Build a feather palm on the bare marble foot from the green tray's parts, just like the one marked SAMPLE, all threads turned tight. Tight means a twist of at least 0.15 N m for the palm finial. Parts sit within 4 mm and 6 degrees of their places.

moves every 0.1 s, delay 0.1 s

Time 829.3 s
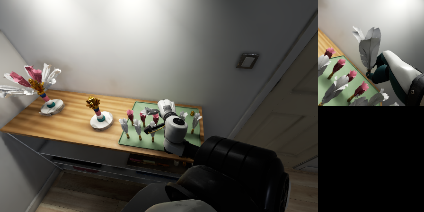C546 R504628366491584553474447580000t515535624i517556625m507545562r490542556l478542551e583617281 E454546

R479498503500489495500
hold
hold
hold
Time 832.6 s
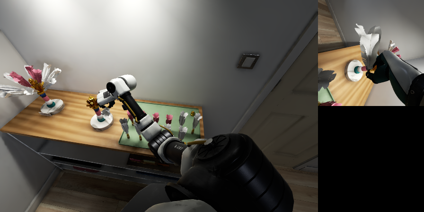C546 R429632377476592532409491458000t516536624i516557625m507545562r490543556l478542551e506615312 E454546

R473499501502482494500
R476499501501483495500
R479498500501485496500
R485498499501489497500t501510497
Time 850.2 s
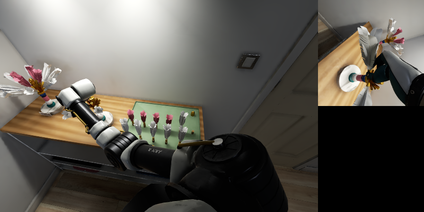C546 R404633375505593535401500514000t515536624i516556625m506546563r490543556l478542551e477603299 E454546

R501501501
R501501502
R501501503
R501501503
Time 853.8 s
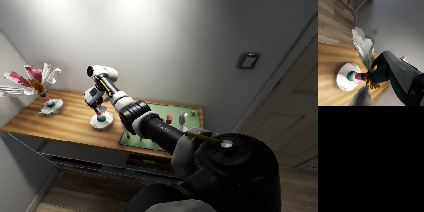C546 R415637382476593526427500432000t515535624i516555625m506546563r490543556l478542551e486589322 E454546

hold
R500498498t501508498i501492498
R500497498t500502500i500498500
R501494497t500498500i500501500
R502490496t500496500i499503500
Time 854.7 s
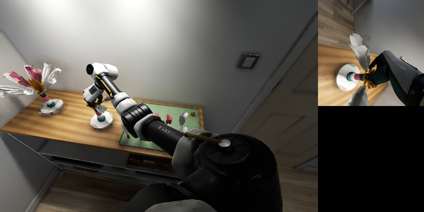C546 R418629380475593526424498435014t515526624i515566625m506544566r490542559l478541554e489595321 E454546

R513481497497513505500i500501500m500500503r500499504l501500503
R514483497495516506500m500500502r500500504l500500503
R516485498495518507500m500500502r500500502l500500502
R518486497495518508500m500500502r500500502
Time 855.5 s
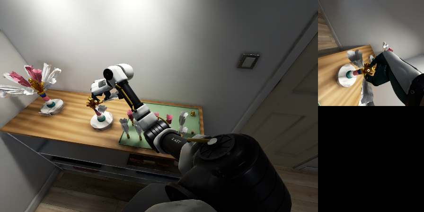C546 R431619379470592527406477476014t515527624i515567625m507543572r490541565l479540558e510615315 E454546

R525498490495518507500m500500502l500499501
R525499489495518507500m500501502
R526502487495517507500
R527504486495517508500
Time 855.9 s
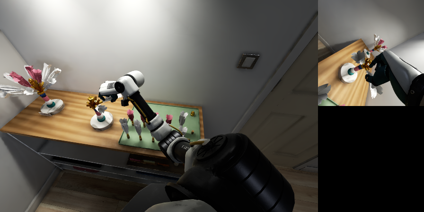C546 R442619375468590529407465506014t515527624i515567625m507543574r490540566l478539560e525623308 E454546

R527504484495518508500
R528505483495518507500
R528506482495518507500
R528507483494517508500
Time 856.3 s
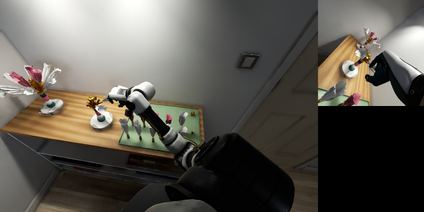C546 R454622368465589531416456532014t515527624i515567625m507544574r490540566l478539560e540629298 E454546

R528508482494517508500
R530508482495518508500
R530509481495518508500
R530509481494517508500
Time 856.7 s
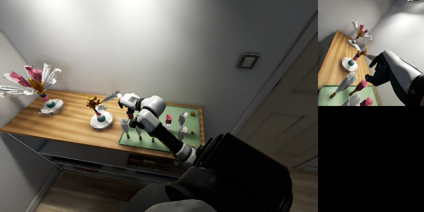C546 R465625362463587533431450552014t515527624i515567625m507544574r490540566l478539560e554631284 E454546

R529509481494517507500
R529509481494517507500
R529510481494518508500
R529511481494518508500
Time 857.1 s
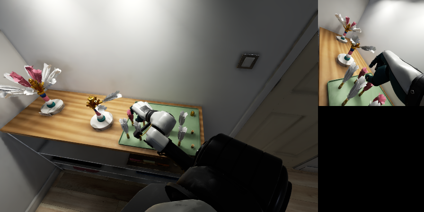C546 R479630354461585535455449573014t515527624i515567625m507544574r490540566l478539560e564629269 E454546

R529511481494518508500
R529510481494517508500
R529510481494517507500
R529510481494518507500
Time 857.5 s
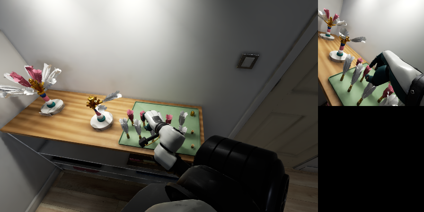C546 R491634347460584537477452585014t515527624i515567625m507544574r490540566l478539560e572625254 E454546

R529510481494518507500
R528511482494517508500
R528511483494517507500
R528512484493518507500
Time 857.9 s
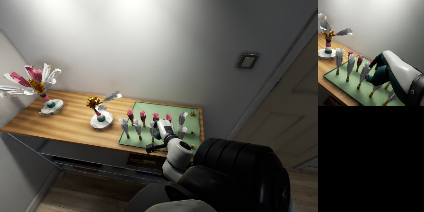C546 R503638340461583540505458591014t515527624i515567625m507544574r490540566l478539560e579617242 E454546

R527512485494518507500
R527513487494518507500
R526514489494518507500
R526515491494518507500
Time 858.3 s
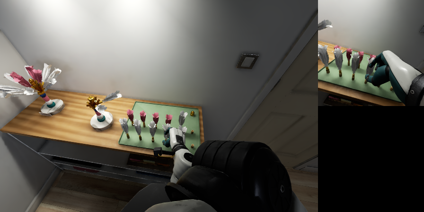C546 R516644334463583542532468589014t515527624i515567625m507544574r490540566l478539560e582611235 E454546

R525516493495518507500
R523516494495519507500
R520516497495519506500
R518516499495518506500
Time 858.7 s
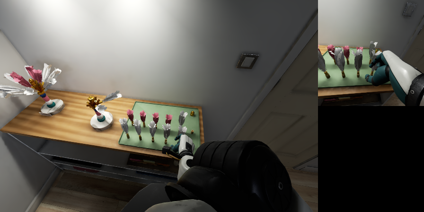C546 R526651331466582546557480579014t515527624i515567625m507544574r490540566l478539560e583609232 E454546

R517517503496518506500
R515517506496519506500
R512517510496519506500
R510516512496519505500
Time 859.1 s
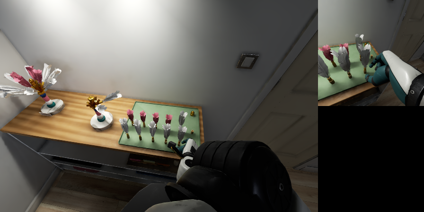C546 R534658333471582549578490562014t515527624i515567625m507544574r490540566l478539560e582613237 E454546

R507514514496517504500
R505512514497516504500
R503509512498512503500
R501506508498508502500
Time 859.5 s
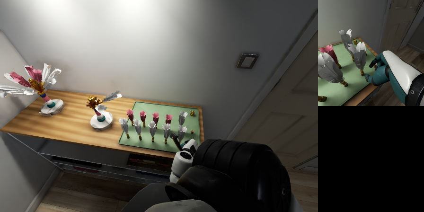C546 R538665338477583552591499542014t515527624i515567625m507544574r490540566l478539560e579619245 E454546

R500502503
hold
hold
hold
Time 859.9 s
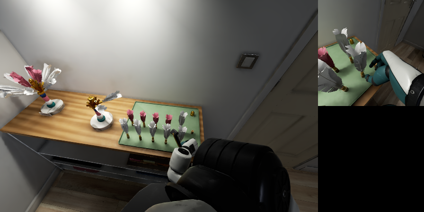C546 R538666340479583551593501538014t515527624i515567625m507544574r490540566l478539560e578619247 E454546

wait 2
R498499501
R497499501
R497499501
hold
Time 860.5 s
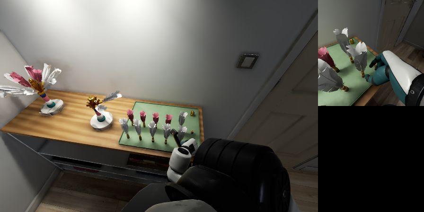C546 R538666340479583551593501538014t515527624i515567625m507544574r490540566l478539560e578620247 E454546

R498499500
hold
Rt500502500i500499500
R498502502t500503500i500498500
R497506504t500501500i500500501
R496510507t500502500i500498500
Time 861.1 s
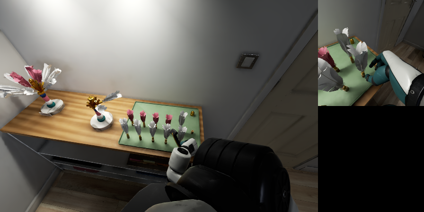C546 R538667341479583551593501538012t515528624i515567625m507544574r490540566l478539560e577620248 E454546

R495515510t500499500i500499500
R495517512
R494516511501500499500t500499500
R496511508
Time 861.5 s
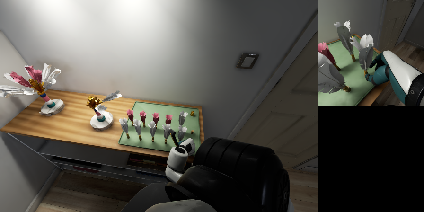C546 R536673345479583552593500538012t515528624i515566625m507544574r490540566l478539560e573623251 E454546

R496507505500500500500
R498503502
hold
hold
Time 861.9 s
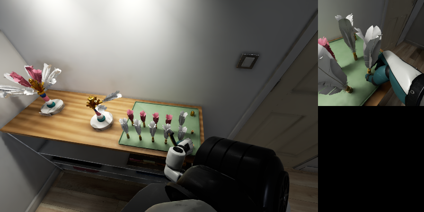C546 R535676347479583552593500538012t515528624i515566625m507544574r490540566l478539560e572624252 E454546

Rt500502500i500498500
Rt500504500i500495500
Rt500504500
Rt500504500i500495500
Rt500504500i501495500
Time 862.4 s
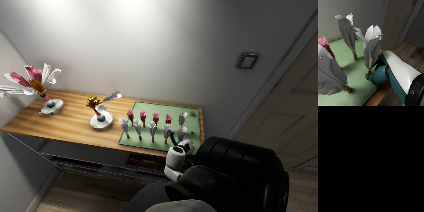C546 R535676347479583552593500538005t515532624i515561626m507544574r490540566l478539560e572624252 E454546

Ri501495500
Rt500504500i501494500
Rt500501499i500497499
Rt501506498i501494497m500500498r500500499l501500499
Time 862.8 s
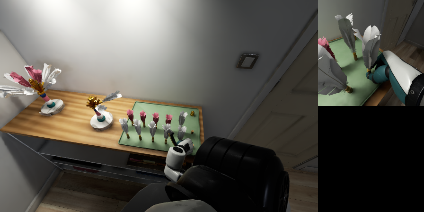C546 R535676347479583552593500538002t515534625i516558626m507544574r490540566l478539560e572624252 E454546

Rt501510497i502490496m500500497r500500497l501500497
Rt501511497i502489496
R498497500m500500497r500500497
R499494500m500500497r500500497l501501497
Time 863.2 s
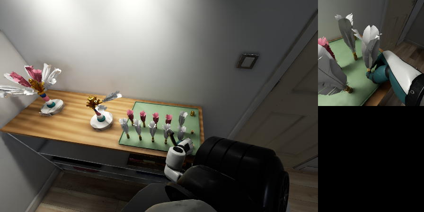C546 R535676347479583552593500538000t515535624i517557625m507544571r490540563l479539557e572624252 E454546

R499489500m500500497
R499484500m500500497r500500497
R498478502500498498500t502510497m500500497r500501497l500500498
R498472505500496497500
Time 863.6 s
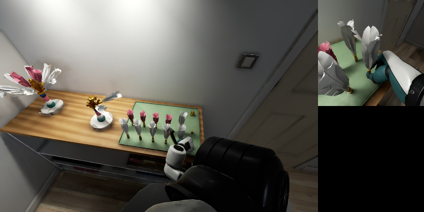C546 R535670347479583552592499538000t515535624i517556625m507544568r490540560l479540554e574623253 E454546

R496468510501492495500m500500497r500501497l500500498
R494465514501489492500
R492464517501486490500
R490464519501484490500m500501498r500501499l500501499
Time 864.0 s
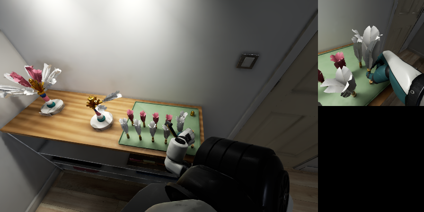C546 R533655353480585549583488554000t515535624i517556625m507544565r490541557l479540552e580621261 E454546

R487466520502483489500
R484468519502484489500
R479469518501484489500m500500499r500501499l500501499
R475471516501483490500
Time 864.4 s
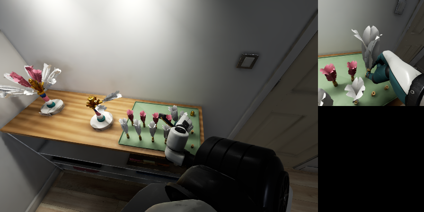C546 R528643360482587546568477570000t515535624i517556625m507545563r490542557l478541551e583618273 E454546

R471475515502482491500
R469478513501482491500
R466480511501483491500
R464481510501483491500
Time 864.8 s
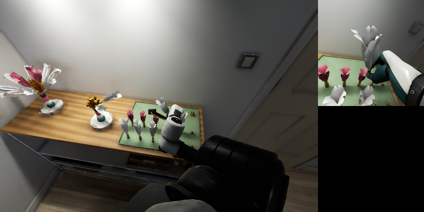C546 R516634365482589543544469584000t515535624i517556625m507545563r490542556l478542551e576622278 E454546

R461483509501482491500
R460484508501482491500
R459485507501482491500
R459486507501482492500
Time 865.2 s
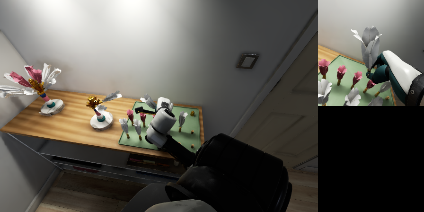C546 R500628369483590539518463591000t515535624i517556625m507545563r490542556l478542551e557630280 E454546

R458487506501482492500
R457487505501482492500
R456487505501482491500
R456487505502481491500
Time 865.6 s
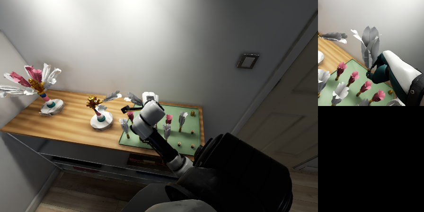C546 R483623372484592536489462592000t515535624i517556625m507545563r490542556l478542551e536634282 E454546

R456488504502482491500
R456489503501482492500
R456489503501482492500t503510497r499501500
R457489503501482491500
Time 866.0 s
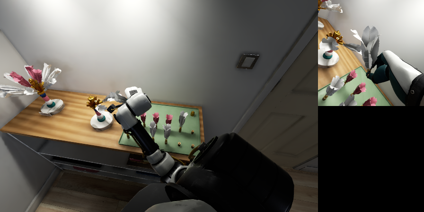C546 R463618374487593534458464583000t515535624i517556625m507545563r490543556l478542551e517631286 E454546

R457490503502482491500
R456490503502482492500
R457492502501482492500
R458493502501482491500
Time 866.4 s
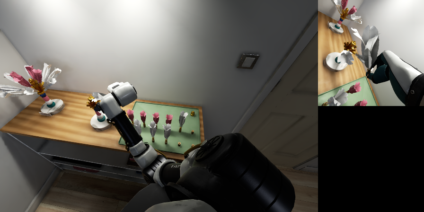C546 R447616375490594533436469571000t516535624i517556625m507545563r490543556l478542551e502625290 E454546

R458495502502482491500
R459497502502483492500
R461500501502483492500
R462503500502482492500
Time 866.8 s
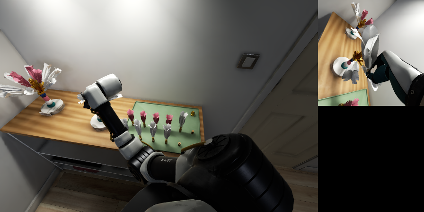C546 R430615376495594533417477551000t516535624i517556625m507545563r490543556l478542551e490617295 E454546

R464507498502482492500
R466511497501483492500
R469517495501483492500
R472521494502482492500
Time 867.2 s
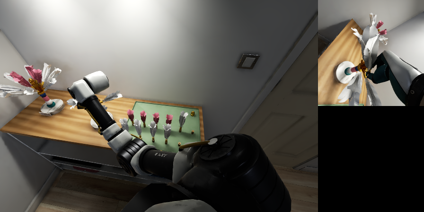C546 R414622376498594534404489525000t516535624i517556625m507545563r490543556l478542551e483610298 E454546

R476523493502483492500
R480523493502485493500
R485519494501488495500
R491514495501492496500
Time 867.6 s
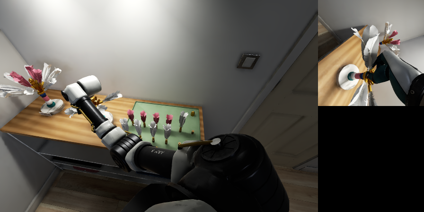C546 R407631374500594535400499505000t516535624i517556625m507545563r490543556l478542551e480606299 E454546

R495505496501496498500
R499501497
hold
hold
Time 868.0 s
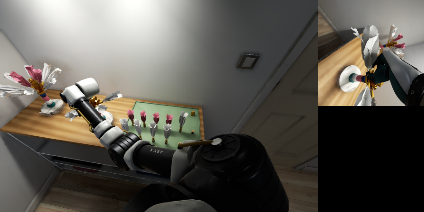C546 R406632373501593536400500503000t516535624i517556625m507545563r490543556l478542551e479605299 E454546

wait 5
R501498497
hold
hold
R500497498
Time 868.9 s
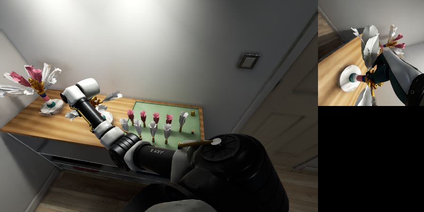C546 R406632373501593536400500503000t516535624i517556625m507545563r490543556l478542551e479605299 E454546

hold
hold
R500498499
R499498500
R498499502500501500500
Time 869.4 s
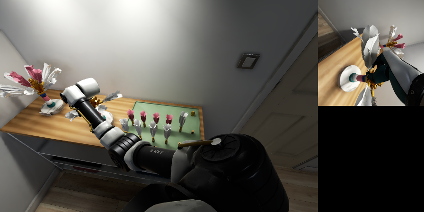C546 R406632373501593536400500503000t516535624i517556625m507545563r490543556l478542551e479605299 E454546

R497499502500502500500
R498499502500502500500
R498499502
R499500502500501500500
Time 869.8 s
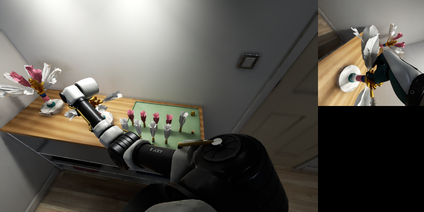C546 R405633374502593536400500505000t516535624i517556625m507545563r490543556l478542551e478604300 E454546

R500500502
R501500501
R501501502
R500501502
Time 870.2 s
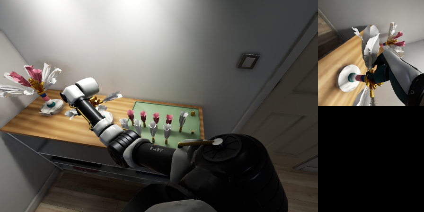C546 R405634376502594535400500506000t516535624i517556625m507545563r490543556l478542551e478603301 E454546

R500501503
R500501503
R501502504
R501502504
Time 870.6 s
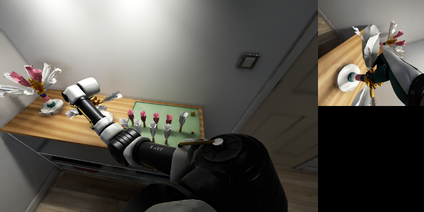C546 R405635378502594535400500506000t516535624i517556625m507545563r490543556l478542551e479602302 E454546

R500502504
R500501502
R500499501
R500499500
